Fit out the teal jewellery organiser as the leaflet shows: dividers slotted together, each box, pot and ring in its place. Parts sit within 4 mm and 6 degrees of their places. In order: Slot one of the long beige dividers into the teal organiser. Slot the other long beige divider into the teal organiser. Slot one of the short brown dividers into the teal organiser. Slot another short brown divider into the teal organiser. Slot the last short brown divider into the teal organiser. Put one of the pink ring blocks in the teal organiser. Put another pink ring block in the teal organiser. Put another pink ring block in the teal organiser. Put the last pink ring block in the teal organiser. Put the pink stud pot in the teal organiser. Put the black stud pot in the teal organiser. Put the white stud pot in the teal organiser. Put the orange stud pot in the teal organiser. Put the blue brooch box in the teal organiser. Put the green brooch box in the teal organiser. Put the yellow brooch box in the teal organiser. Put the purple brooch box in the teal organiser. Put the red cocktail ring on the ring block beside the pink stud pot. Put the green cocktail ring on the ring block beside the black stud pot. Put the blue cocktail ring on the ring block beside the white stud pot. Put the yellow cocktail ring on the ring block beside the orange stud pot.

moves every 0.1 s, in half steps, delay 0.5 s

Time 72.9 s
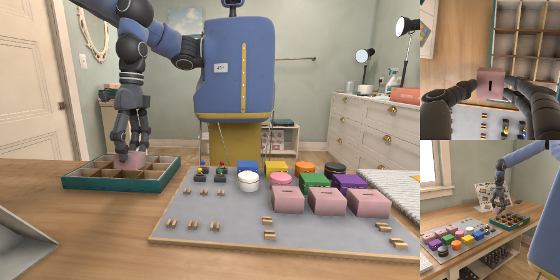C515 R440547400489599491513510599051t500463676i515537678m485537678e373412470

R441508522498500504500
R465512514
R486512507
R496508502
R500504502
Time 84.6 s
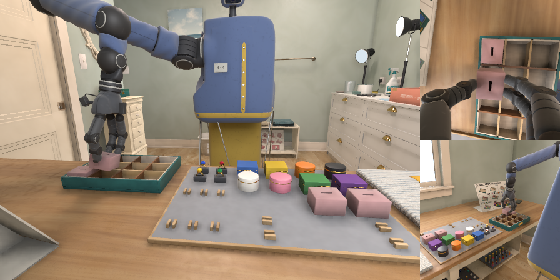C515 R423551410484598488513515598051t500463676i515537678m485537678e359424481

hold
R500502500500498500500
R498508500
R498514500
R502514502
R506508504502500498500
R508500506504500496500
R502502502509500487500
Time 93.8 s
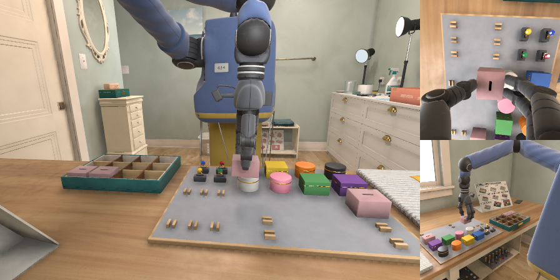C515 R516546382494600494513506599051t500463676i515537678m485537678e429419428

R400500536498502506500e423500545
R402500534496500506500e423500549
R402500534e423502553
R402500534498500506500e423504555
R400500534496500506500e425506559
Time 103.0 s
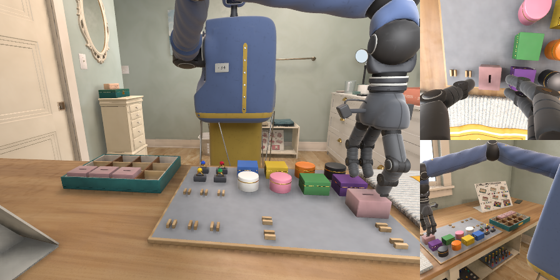C515 R586553363500600500513500599062t500457676i515542678m485542678e496435418

R500508502i500496500m500495500e508506500
R500502502t500504500
Rt500504500i500496500m500495500
Rt500499500i500496500m500501500
Rt500500501i500501500m500500501
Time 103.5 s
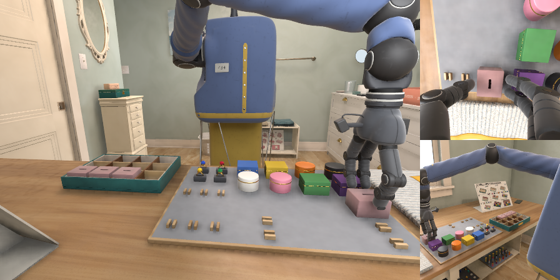C515 R586561363500600500513500599062t500457676i515542678m485542678e496440416

R500496502t500508499i500495500m500494499
R500480502t500518496i500489498m500487497
R500458502t500523493i500484496m500483495
R496432504t500521494i500484496m500483496
R486420507t500522494i500483496m500482496
R453436517498500502500
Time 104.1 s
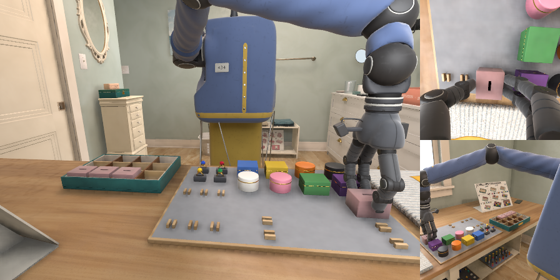C515 R586562363500600500513500599056t500460677i515537678m485538678e496439417

R417466527498500504500
R400486532498500504500e408474500
R396498534498500504500e406478502
R396500534498500504500e406484504
R398500534500500504500e408490505
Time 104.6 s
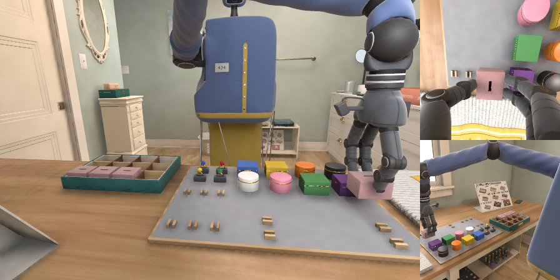C515 R583547364500600499513501599051t500463676i515537678m485536678e490429418

R398500536500502504500e410490509
R398500534498502506500
R398500534498500506500
R400502534498500504500
R398500534498500504500e415490523
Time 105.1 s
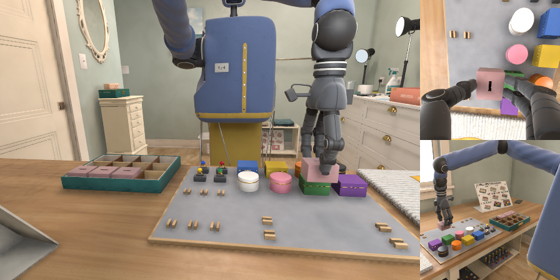C515 R556545373497600496513505599051t500463676i515537678m485536678e462422420

R398500534498500506500e419486527
R400500534498500506500e420492529
R400500536498500506500e418494533
R400498534e418494537
R400500534498500504500e418496539
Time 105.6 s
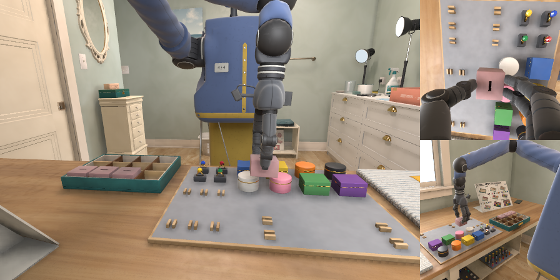C515 R527546382493600493513508599051t500463676i515537678m485536678e437418425

R398500534498500506500e418498541
R400500534498500506500e422500543
R400500534498502506500e419498549
R400500534498502504500e419504553
R408500532498500504500e427506550
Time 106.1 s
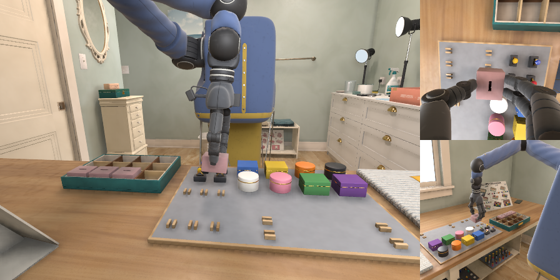C515 R498547392490599491513510599051t500463676i515537678m485536678e413415436

R421502527498500504500
R445508519498500504500
R469512514
R486512505
R496510502
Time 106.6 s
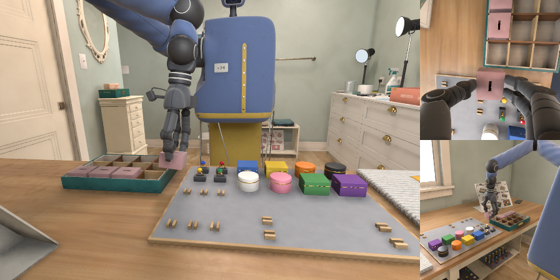C515 R470547401486598488513513598051t500463676i515537678m485536678e391415450

R500504502500502502500
R500500502
R502498502
hold
hold
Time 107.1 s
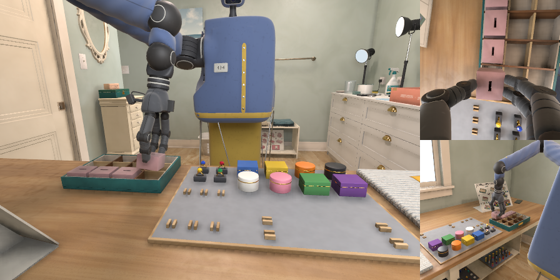C515 R458550405484598487512515598051t500463676i515537678m485536678e384418455

hold
hold
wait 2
R504498502
hold
R504496502
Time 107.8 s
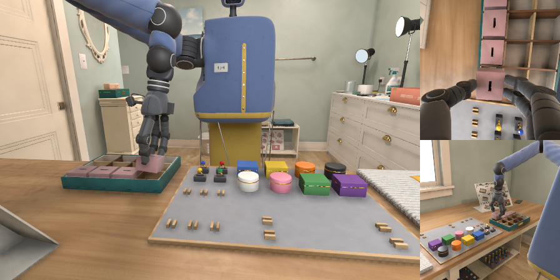C515 R458551405484598488513515598051t500463676i515537678m485536678e385418454

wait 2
R500504500500498502500
R498510500500496502500
R500514500
R502512502
R506508506500500498500
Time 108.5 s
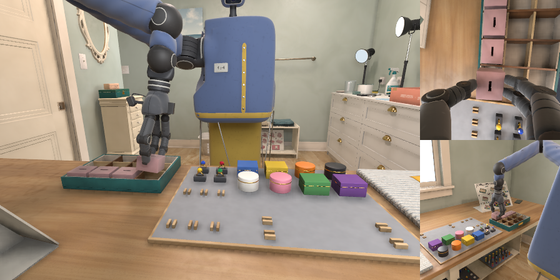C515 R458551405484598488513515598051t500463676i515537678m485536678e385418454

R506504508504500494500
R500504502509500487500e471516520
R494506494515500481500
R492514494515500481500
R492518494513500483500
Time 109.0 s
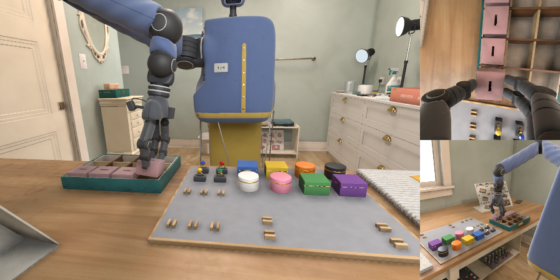C515 R458555405484598488511514598051t500463676i515537678m485536678e385420453

R496518494507500490500
R500516498t500517496i500487497m500487498
Rt500506499i500495499m500496499
Rt500499500i500501500m500501500
R500496502t500498500i500502500m500502500
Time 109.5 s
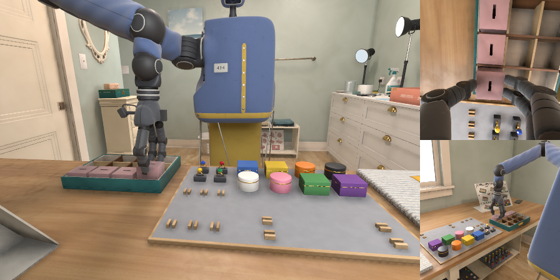C515 R457558404498600499513501599051t500463676i515536678m485536678e377426458

Rt500497500i500503500m500503500
Rt500497500i500503500m500503500
R502498500
hold
Rt500499500m500501500
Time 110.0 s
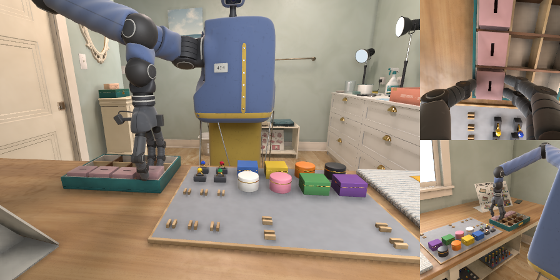C515 R456561404500600500513500599055t500461676i515538678m485538678e375428458

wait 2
R502480502
R508462502m500499500
R534456498500506500500t500504500i500498500m500497500e519476491
R564462494500512500500t500500501i500500501m500499500e542478469
R587478489500516500500t500501500i500499500e555490453
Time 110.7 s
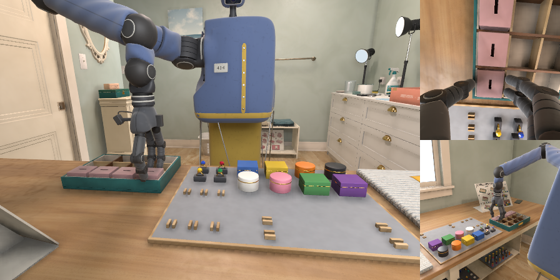C515 R456561404500600500513500599061t500458676i515541678m485541678e375428458

R599492488500520500500t500499500e567502442
R605498488500520500500e576506437
R605500488500520500500e575506441
R605498488500520500500
R603498488500520498500
